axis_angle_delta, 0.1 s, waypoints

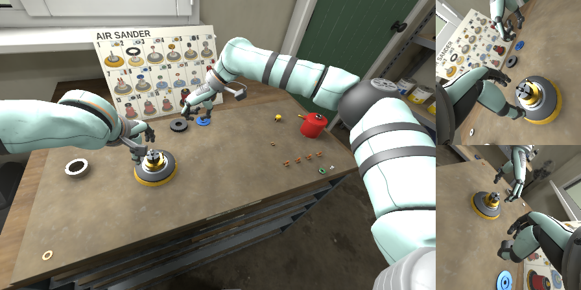R 599 -150 120, 0 0 -100, 17 99 0, 9, tips 14 25 91, 15 55 92, 5 37 62. L 538 11 106, 1 0 -100, -88 47 -1, 63, tips 13 -2 105, 21 -78 105, 6 -77 105. Base. Head -21 36. Camera 195 -33 477, 60 -29 -74, -35 -93 8

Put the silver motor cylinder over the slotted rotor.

right position: 0.0 0.1 0.0; gripper: 0.8; thumb: 0.0 -0.1 0.0; index: -0.1 0.0 0.0; middle: 0.0 0.0 -0.1
left position: 1.9 7.2 0.6; rotation: 0.00 0.02 1.00 29.0; gripper: 6.6; thumb: 0.0 0.1 0.0; index: 0.0 -0.1 0.0; middle: 0.0 -0.1 0.0
base: 0.0 0.1 0.0
head: 0.3 0.0
